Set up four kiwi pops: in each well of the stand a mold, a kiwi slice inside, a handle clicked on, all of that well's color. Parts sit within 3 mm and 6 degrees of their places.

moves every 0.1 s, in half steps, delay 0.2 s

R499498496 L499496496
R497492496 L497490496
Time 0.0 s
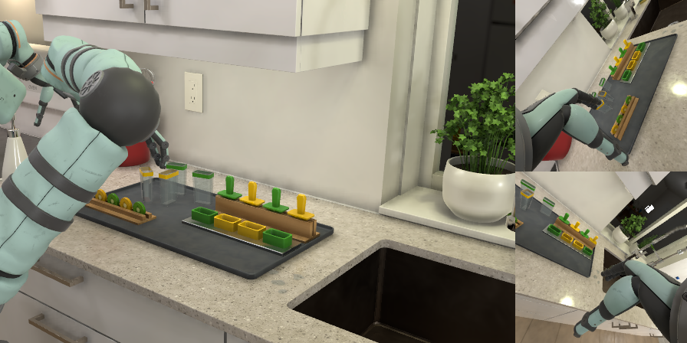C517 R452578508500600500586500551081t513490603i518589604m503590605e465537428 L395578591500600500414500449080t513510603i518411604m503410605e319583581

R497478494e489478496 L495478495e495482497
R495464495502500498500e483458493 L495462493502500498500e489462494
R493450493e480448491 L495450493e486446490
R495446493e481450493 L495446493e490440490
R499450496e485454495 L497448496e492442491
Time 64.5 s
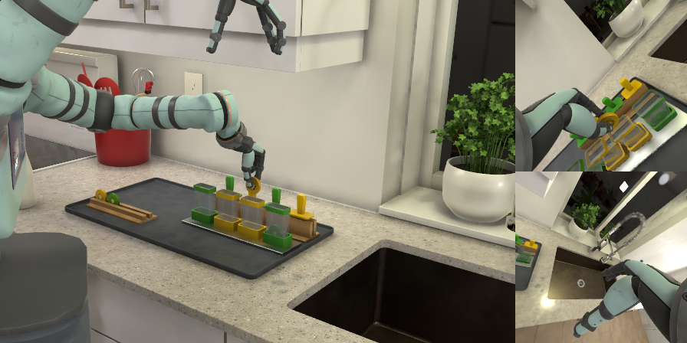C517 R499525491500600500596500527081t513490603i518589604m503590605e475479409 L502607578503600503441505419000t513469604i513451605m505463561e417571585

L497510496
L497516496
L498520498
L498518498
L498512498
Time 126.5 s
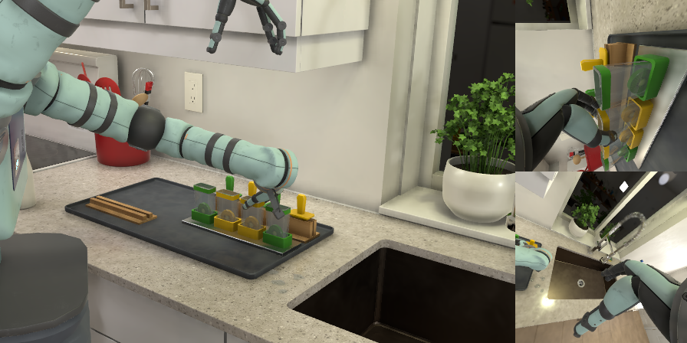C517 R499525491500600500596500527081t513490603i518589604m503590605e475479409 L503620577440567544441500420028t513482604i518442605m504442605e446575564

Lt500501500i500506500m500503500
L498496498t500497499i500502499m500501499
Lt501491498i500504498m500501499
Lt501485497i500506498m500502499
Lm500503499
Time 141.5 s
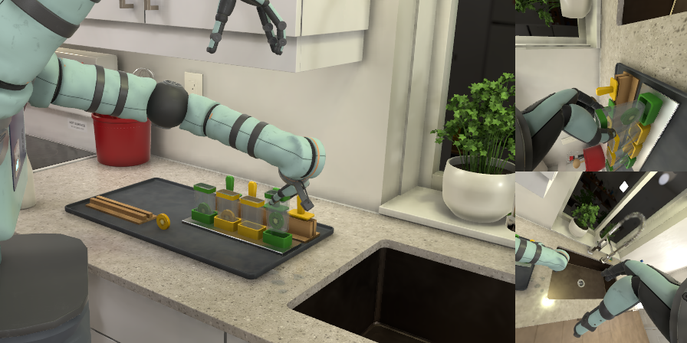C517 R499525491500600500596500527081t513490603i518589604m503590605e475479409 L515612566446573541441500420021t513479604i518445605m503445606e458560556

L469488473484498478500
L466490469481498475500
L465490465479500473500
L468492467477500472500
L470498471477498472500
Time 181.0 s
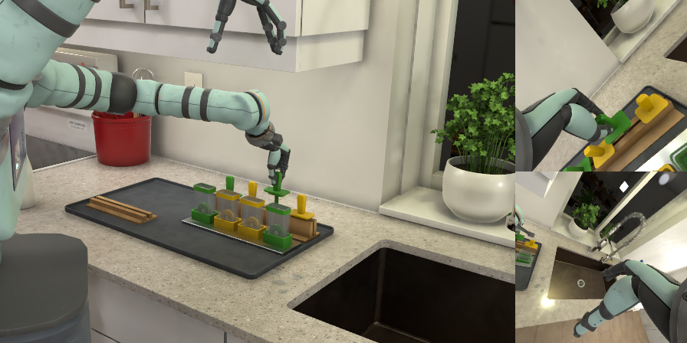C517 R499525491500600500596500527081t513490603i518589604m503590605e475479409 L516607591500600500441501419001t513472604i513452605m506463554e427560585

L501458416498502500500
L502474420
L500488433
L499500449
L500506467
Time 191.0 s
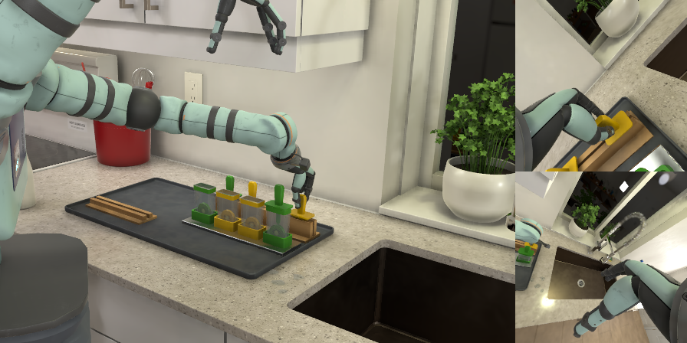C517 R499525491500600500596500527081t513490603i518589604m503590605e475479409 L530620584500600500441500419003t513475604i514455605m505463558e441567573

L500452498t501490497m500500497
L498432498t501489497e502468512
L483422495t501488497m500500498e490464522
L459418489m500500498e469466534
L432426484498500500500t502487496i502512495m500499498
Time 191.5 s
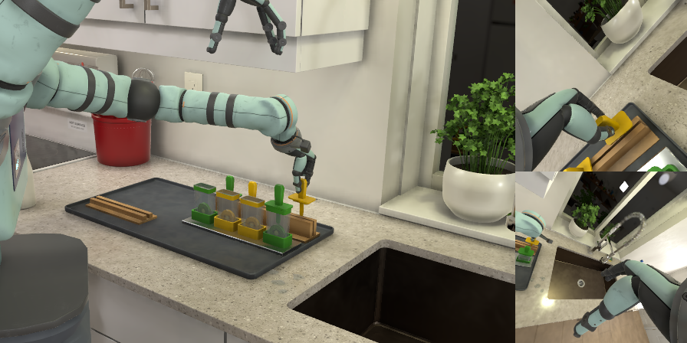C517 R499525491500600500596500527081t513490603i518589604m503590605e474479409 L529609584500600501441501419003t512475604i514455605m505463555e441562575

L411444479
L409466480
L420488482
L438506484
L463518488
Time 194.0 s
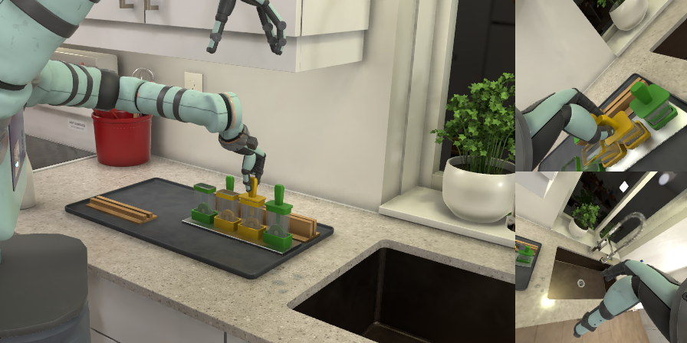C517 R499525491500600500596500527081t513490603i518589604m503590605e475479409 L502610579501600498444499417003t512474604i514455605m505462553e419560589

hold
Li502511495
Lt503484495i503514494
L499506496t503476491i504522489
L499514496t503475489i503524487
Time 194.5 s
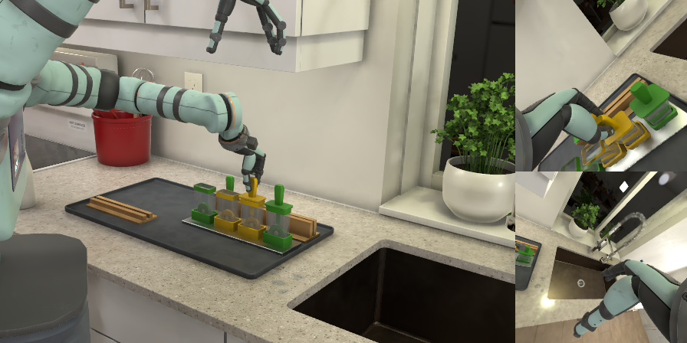C517 R499525491500600500596500527081t513490603i518589604m503590605e475479409 L502610579501600499444499417003t513474604i516455605m505462553e419560589

L499520496t502475489i500524486
L500524498t504475489i503524487
L498526498
L498526498t504476490i505525486
L498528500
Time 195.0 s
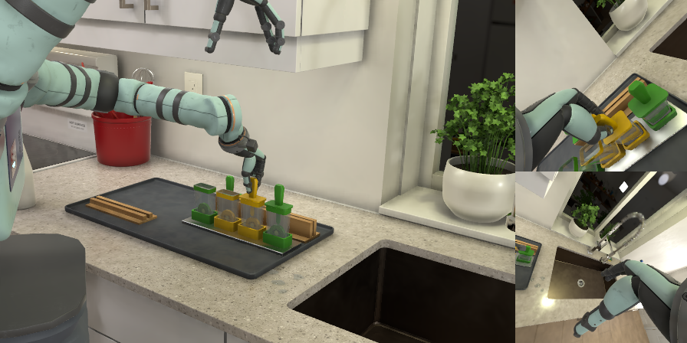C517 R498525490500600501596500527081t513490603i518589604m503590605e475479409 L502611579502600499445500417001t512473603i514455605m505462553e419561588

L498526500
L496518501
L496512501
L498504500
L498498500
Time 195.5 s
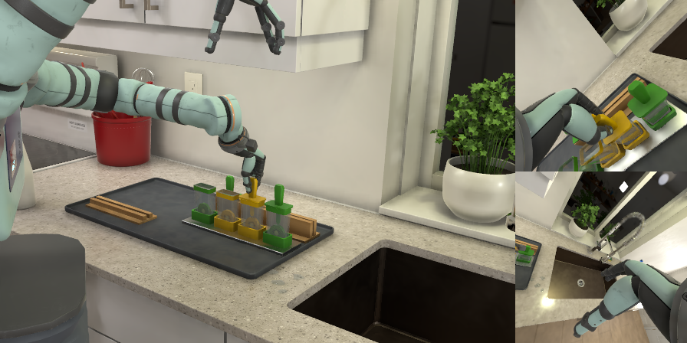C517 R499525490500600500596500527081t513490603i518589604m503590605e475480409 L502610579501600499444500417002t511473603i514455605m505462553e419561588

hold
L495500497
L495500497
hold
L498496498
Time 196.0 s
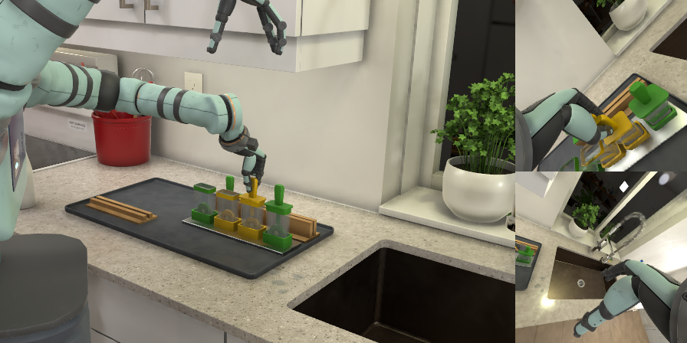C517 R499525491500600500596500527081t513490603i518589604m503590605e475479409 L502610579501600499444499417002t511473604i514455605m505462553e419561588

hold
hold
hold
Lt503478492i504521489
Lt501491497i501509496
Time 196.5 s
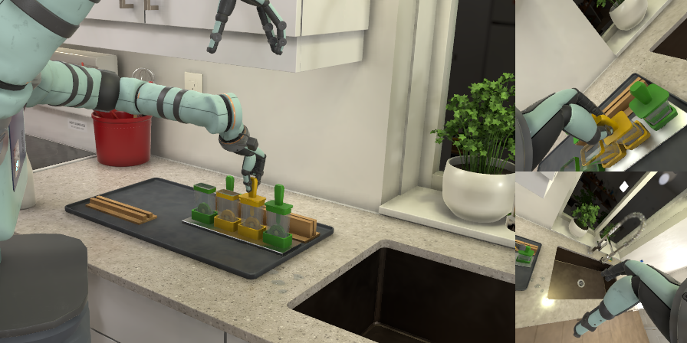C517 R499525491500600500596500527081t513490603i518589604m503590605e475479409 L502610579501600498444499417002t511473604i514455605m505462553e419560589

L499498496t500501500i500499500
Li500499500
Lt500501500i500499500
Lt501502500i500498500
Lt500504500i499495500
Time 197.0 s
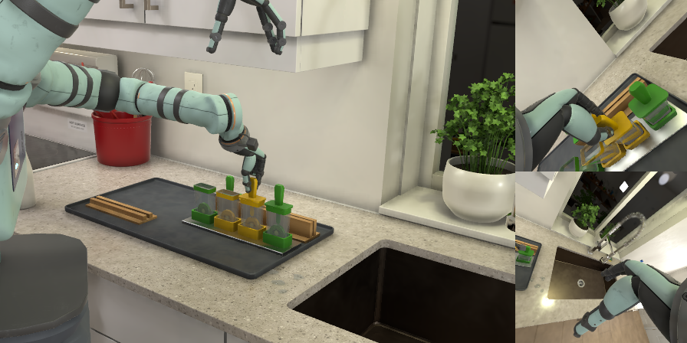C517 R499525491500600500596500527081t513490603i518589604m503590605e475479409 L502610579501600499444499417005t511475604i514453605m505462553e419561588

Lt501510500i499485499m500499503
Li499486500m500501506
Lt501504500m500503505
Lm500501506
Li500499500
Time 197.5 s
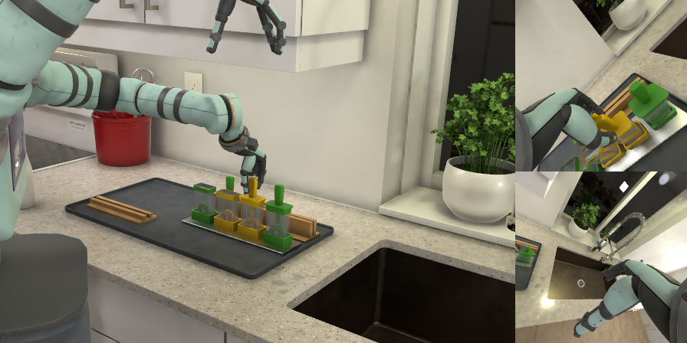C517 R499525491500600500596500527081t513490603i518589604m503590605e475479409 L502610579501600498444499417021t512485604i513439605m505463558e419561588

hold
L498498498m500500503
Lm500500503
L500492498m500500503
L500486498m500500501
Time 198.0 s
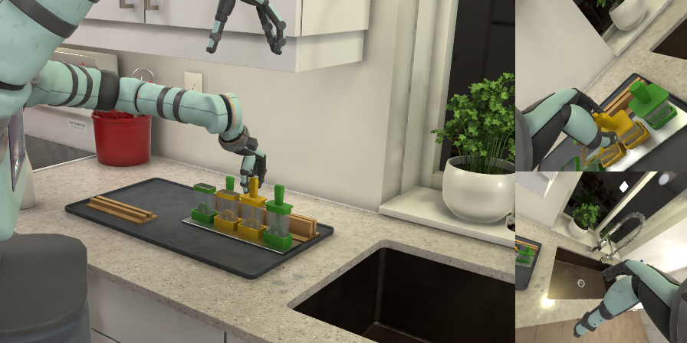C517 R499525491500600500596500527081t513490603i518589604m503590605e475479409 L502610579501600499444499417021t512484604i513438605m505464562e419561588

L497476496m500500499
L497466496m500500499
L497452496
L498438500
L500452520
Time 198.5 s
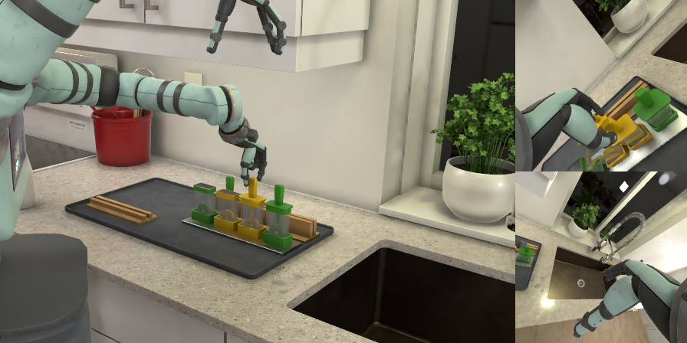C517 R499525491500600500596500527081t513490603i518589604m503590605e475479409 L502604579501600499444499417021t512484604i513438605m505464563e419558589

L498480547500502500500
L498512567502504500500
L497536576502504500500
L496542570502504500500
L498538555502504500500
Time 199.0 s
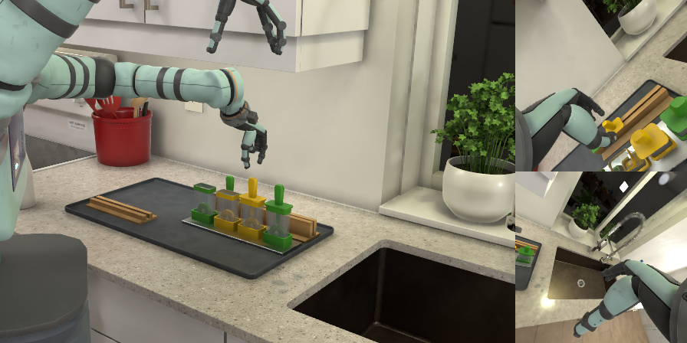C517 R499525491500600500596500527081t513490603i518589604m503590605e475479409 L502600591501600499443499418021t512484604i513438605m505464562e416554591

L499526539
L499516527502502500500
L497508515
L497500507
hold
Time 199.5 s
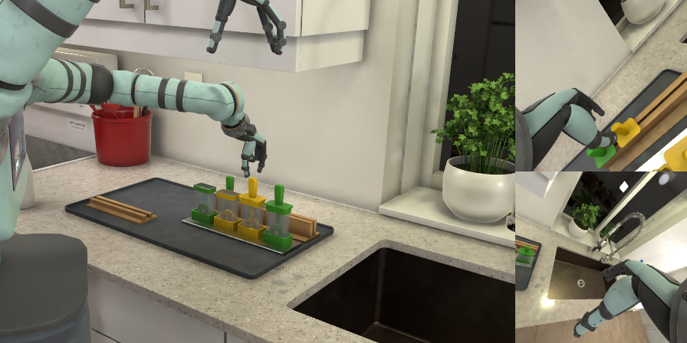C517 R499525491500600500596500527081t513490603i518589604m503590605e475479408 L502609604500600500440500420021t512484604i513438605m505464562e413558591

hold
hold
L499510496i500501500
L499522496500498500500t500496500i500504500
L499530496
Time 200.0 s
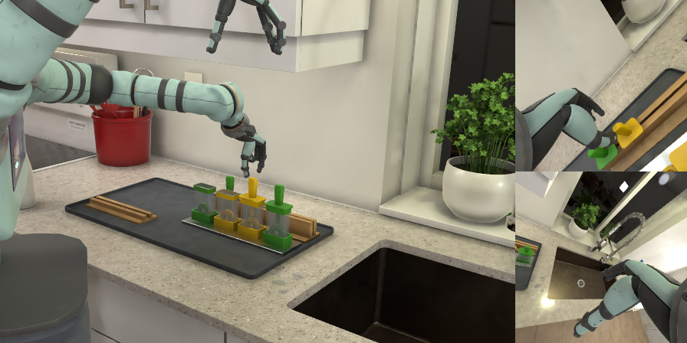C517 R499525491500600500596500527081t513490603i518589604m503590605e475479409 L502609605500600500441500420021t512484604i513438605m505464562e413558591

L497536496i500504500
L498532498t500497500i500504500
L500524498i500504500
L497514496t500497500i500504500
L497504496t500497500i500504500
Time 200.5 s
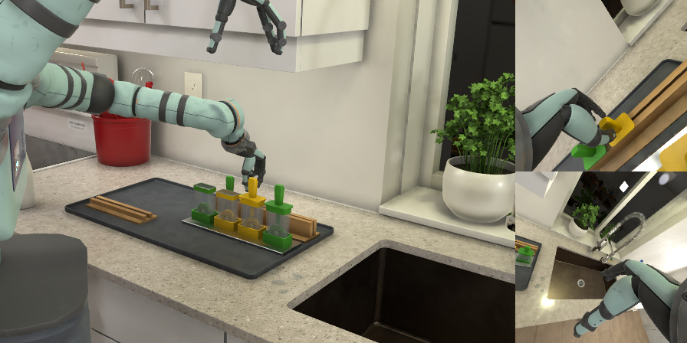C517 R499525491500600500596500527081t513490603i518589604m503590605e475479409 L502619605500600500441500419014t512480604i513443605m505464562e414562590

Li500504500
Lt500497500i500505500
Lt500497500i500505500
Lt500497500i500505500
Lt500502500i501505500
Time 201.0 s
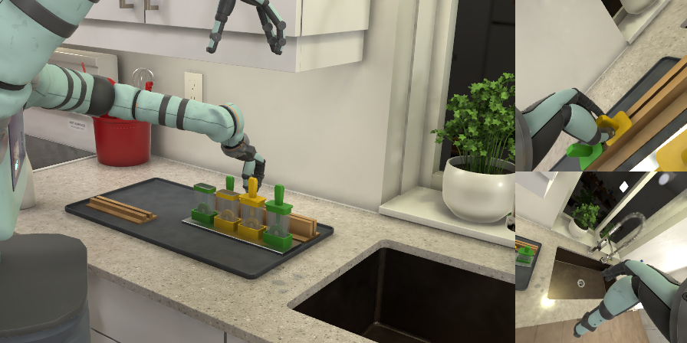C517 R499525491500600500596500527081t513490603i518589604m503590605e475479409 L502620604500600500441500419007t513476604i513449605m505464562e414564589

Li501505500
Li501505499
Lt500495499
L497484496t501490498i501506497m500500498
L497470496t501488498i501507497m500500497
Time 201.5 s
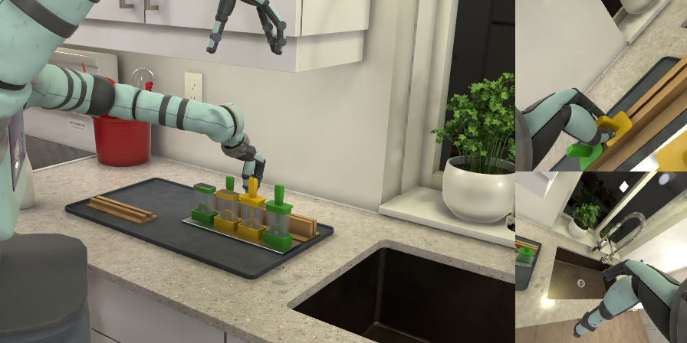C517 R499525491500600500596500527081t513490603i518589604m503590605e475479409 L502620605500600500441500419006t512478604i514456605m505464562e414564589

L500454498i501508497
L497440494i502510496m500500497
L487430484
L477428472m500500497
L464438458t501489497i501512495
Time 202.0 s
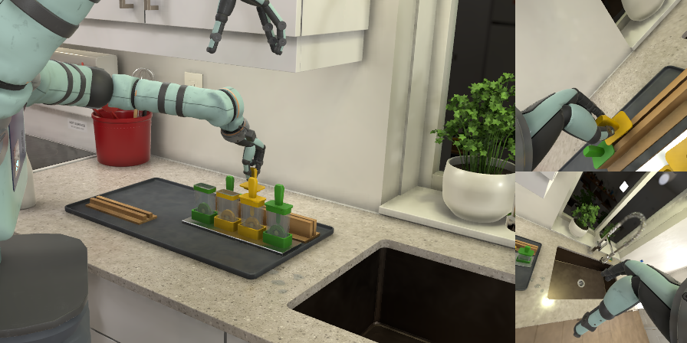C517 R499525491500600500596500527081t513490603i518589604m503590605e475479409 L501608603501600500441500419003t512475604i515455605m505463558e412557591

L456450449t502487496i501513494m500500497
L456468449
L461486454500502502500m500500498
L472500466i502512495m500499498
L482506479
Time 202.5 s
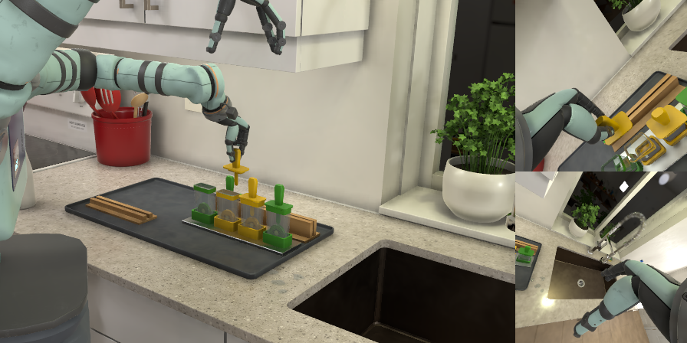C517 R499525491500600500596500527081t513490603i518589604m503590605e475479409 L490597591501600501441501420003t512475604i514456605m505463555e404550594

L490506488
hold
L497498496
hold
hold
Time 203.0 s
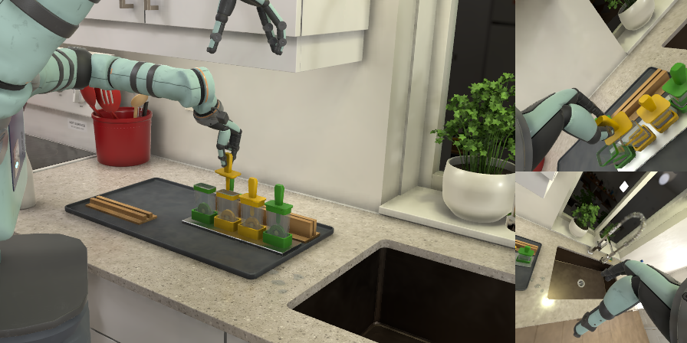C517 R499525491500600500596500527081t513490603i518589604m503590605e475479409 L488599589500600500441500420003t512475604i514455605m505462553e403549594

L500502500496494499500
L500510502493490497500
L498524500
L498536498500498498500
L499534496
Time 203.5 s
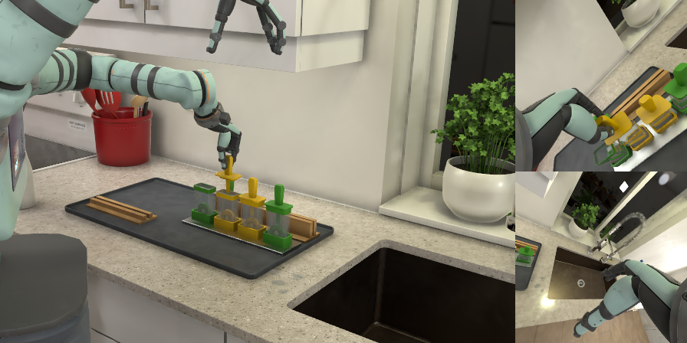C517 R499525491500600500596500527081t513490603i518589604m503590605e475479409 L488602589501600497444498417003t512475604i514455605m505462553e403551594

L497526496e506512497
L497516496e502502500
L500506498e502504500
L499502496
L497502496
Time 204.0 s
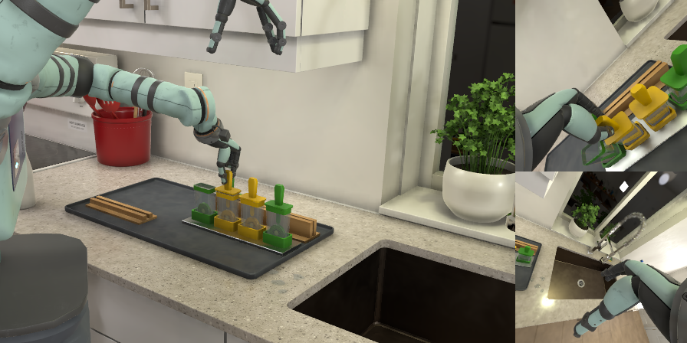C517 R499525491500600500596500527081t513490603i518589604m503590605e475479409 L488609589502600497445499417003t512475604i514455605m505462553e403554594

hold
hold
hold
L500508498t503481493i504519491
L500514498t504475490i505523487
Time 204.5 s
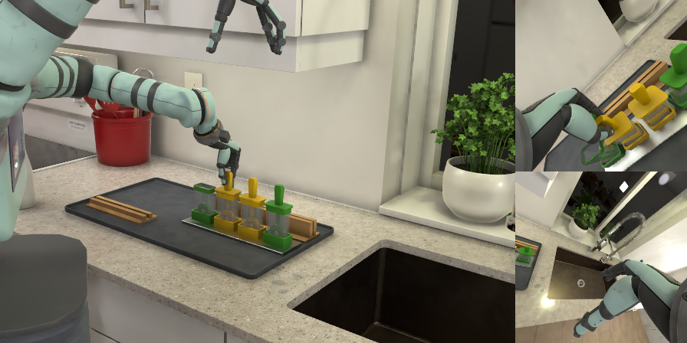C517 R499525491500600500596500527081t513490603i518589604m503590605e475480409 L488610589502600497444499417003t512474604i514455605m505462553e403554594

L498518498i505524487
L498524498
L498528498t503475490
L498528498
L498528500
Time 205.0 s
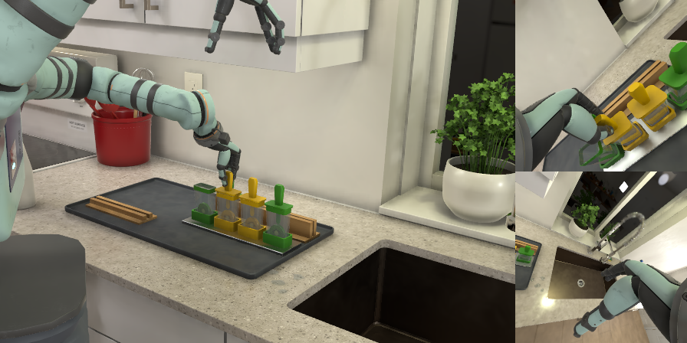C517 R498525490500600501596500527081t513490603i518589604m503590605e475480409 L488611589503600498444500417002t512473604i514456605m505462553e404555593

L498526500
L498520500
L498512500
L498504500
L498500500
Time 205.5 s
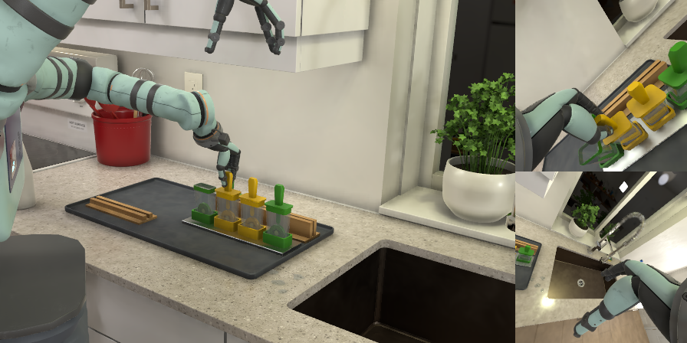C517 R498525490500600500596500527081t513490603i518589604m503590605e475480409 L488610589502600497445499417002t512473604i514456605m505462553e404555594

L498500500
L498500498
hold
hold
L500496498
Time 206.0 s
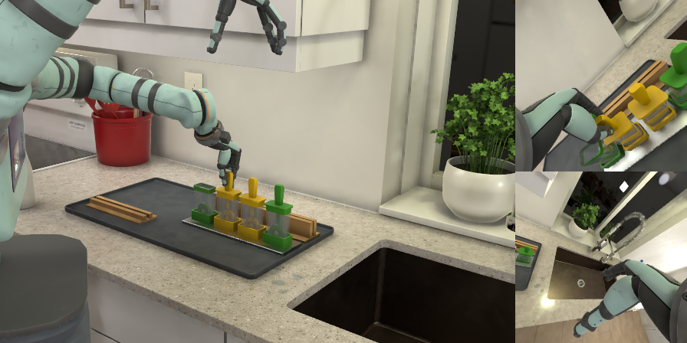C517 R499525491500600500596500527081t513490603i518589604m503590605e475480409 L488610589502600497445499417002t512474604i514456605m505462553e404555594

hold
hold
hold
hold
Lt502483494i503516492
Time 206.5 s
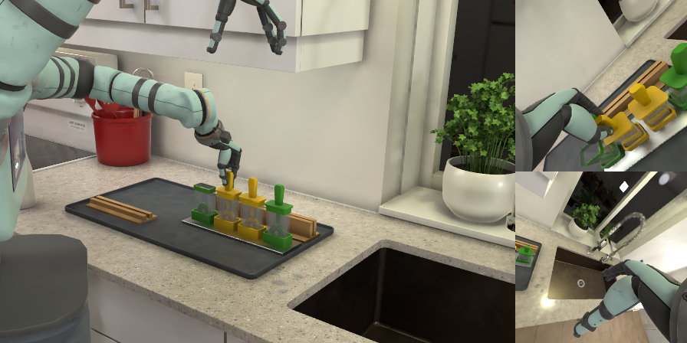C517 R499525491500600500596500527081t513490603i518589604m503590605e475480409 L489610589502600497445499417002t512474604i514456605m505462553e404555594

Lt501496499i501504499
Lt500501500i500499500
Lt500501500i499499500
Lt500502500i499499500
Lt500502500i500498500
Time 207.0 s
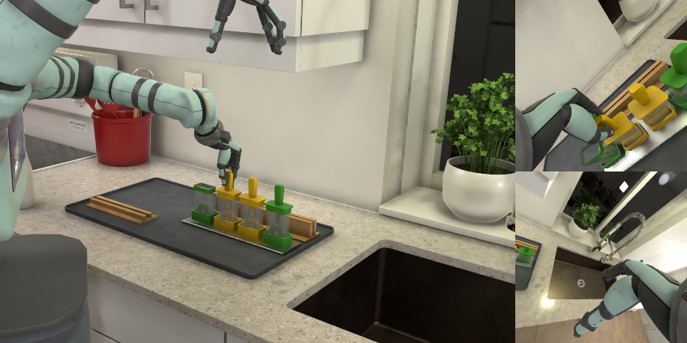C517 R499525491500600500596500527081t513490603i518589604m503590605e475480409 L488610589502600497445499417005t512476604i514454605m505462553e404555594

Lt500506500i499490500m500500502
Lt501511500i499485500m500501504
Lt501507500m500500503
Lt501502500m500501505
Lm500500505
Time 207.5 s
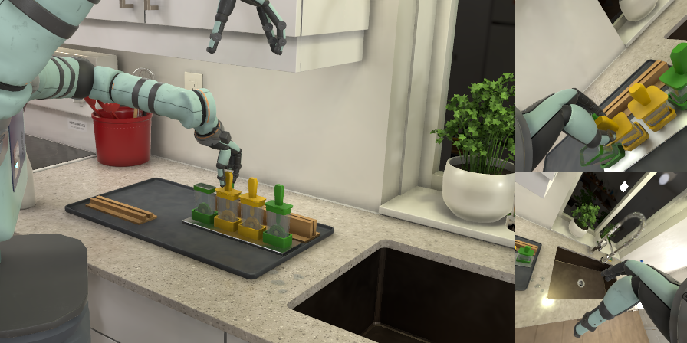C517 R499525491500600500596500527081t513490603i518589604m503590605e475480409 L488610589502600497444499417018t512484604i513442606m505463556e404555594

Lm500500505
Lm500500502
L497498496m500500502
L495498497m500500503
L498492498
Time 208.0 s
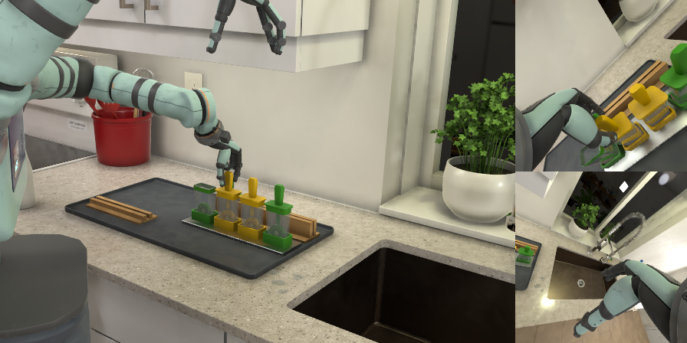C517 R499525491500600500596500527081t513490603i518589604m503590605e475479409 L488610589502600497444499417020t512484604i513438605m505463561e404555594

L500486498m499500503
L500474498m499500501
L497460496m500500499
L497444496
L499440504
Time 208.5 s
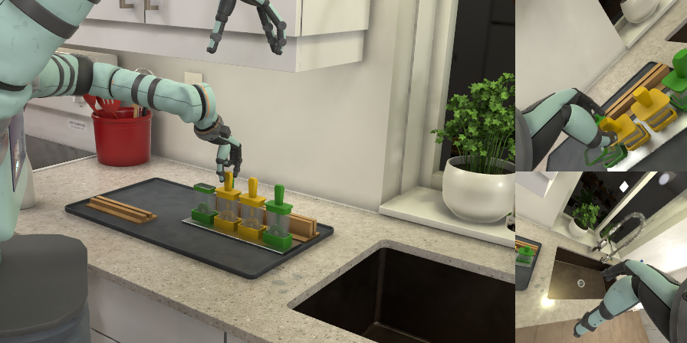C517 R499525491500600500596500527081t513490603i518589604m503590605e475480409 L488606589502600497444499417020t512484604i513438605m505464564e403553594

L499462531502502502500
L498492557
L498522571502504502500
L497542574
L497542563502502500500
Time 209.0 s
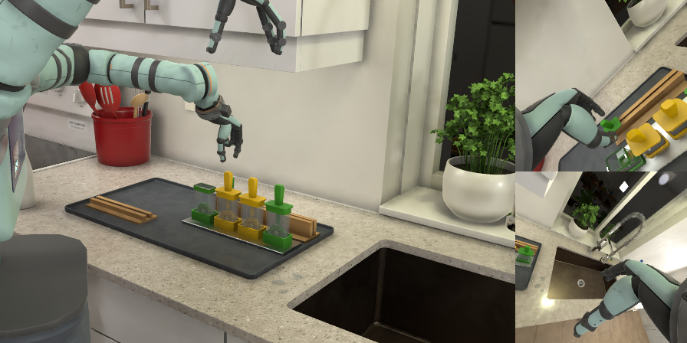C517 R499525491500600500596500527081t513490603i518589604m503590605e475480409 L488598598501600498443499418020t512484604i513438605m505464563e401548595

L499532551504502499500
L498522535504502499500
L498512521502502500500
L498504511
L498500502
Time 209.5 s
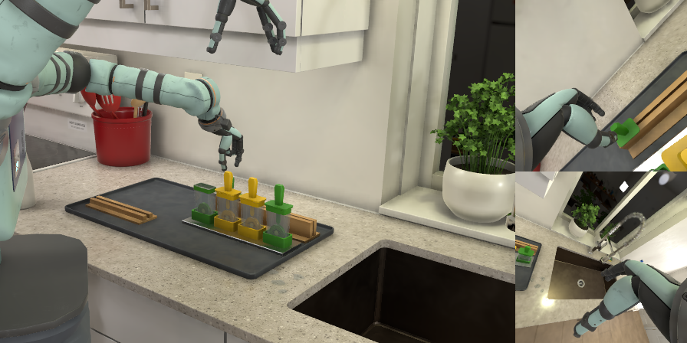C517 R499525491500600500596500527081t513490603i518589604m503590605e475480408 L488609614500600500441500419020t512484604i513438605m505464563e400552594

hold
hold
hold
L497508496t500496500i500505500
L497522494500502500500t500495500i500506500
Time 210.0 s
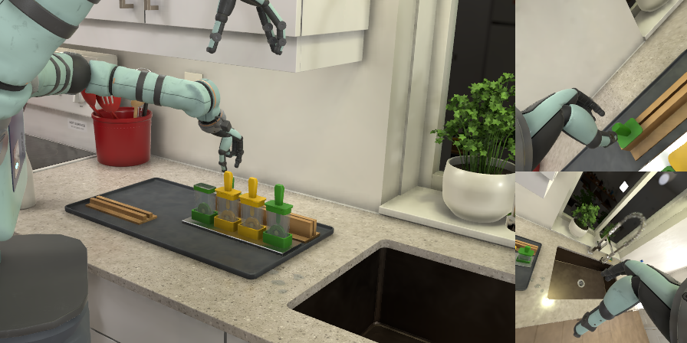C517 R499525491500600500596500527081t513490603i518589604m503590605e475480409 L488609615500600500441500419020t512484604i513438605m505464563e400552594

L499530496i500506500
L499536496t500496500i500506500
L497532496t500496500i500506500
L497524496i500506500
L498512498t500496500i501506500
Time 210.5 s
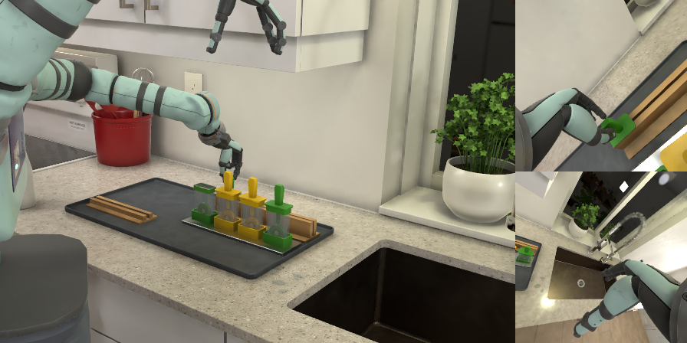C517 R499525491500600500596500527081t513490603i518589604m503590605e475480409 L488618614500600499440500420010t513478604i513447606m505464562e401557594

L500504498t500496500i501506500
Lt500496500i501506500
Lt500501500
Lt500495498i501507497
Lt501490497i502511495m500500498
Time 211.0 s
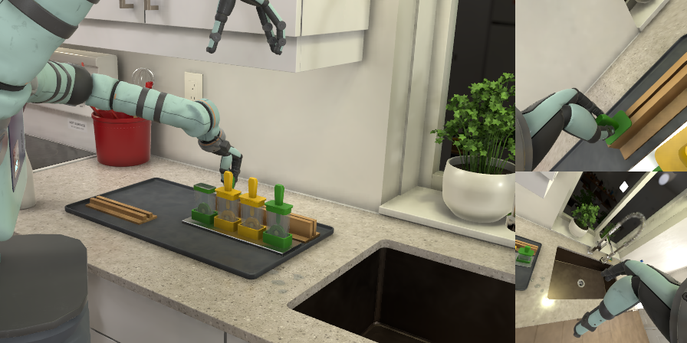C517 R499525491500600500596500527081t513490603i518589604m503590605e475480409 L488620614500600500440500420004t513475605i514453607m505464562e401558593

Lt501485496i502513494m500500497
Lt501490498i501508497
L497494496t501494498i501505498m500500497
L497484496
L498470498m500500497
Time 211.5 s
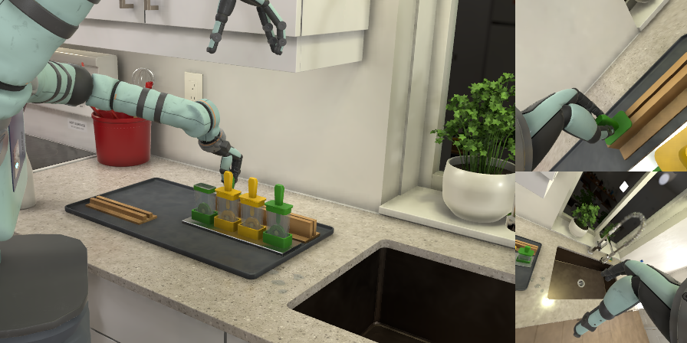C517 R499525491500600500596500527081t513490603i518589604m503590605e475480409 L488620614500600500440500420002t513474604i514454605m505464559e401559593

L500452498
L497440494
L487432482m500499498
L474428470
L462436458
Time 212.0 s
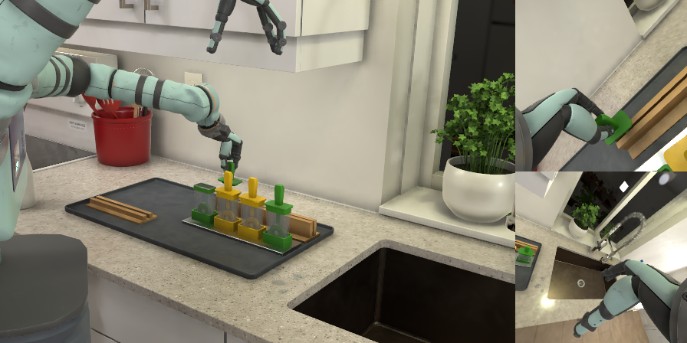C517 R499525491500600500596500527081t513490603i518589604m503590605e475480409 L487608613500600500440500420003t513474604i514454605m505463556e398551595

L454450447t501492498i501508497
L454468449500498502500t501491498i501509497m500500499
L460482456t501489497i502510496
L472498466t501488497i502512496m500500499
L484508478t501487496i502513495m500500499
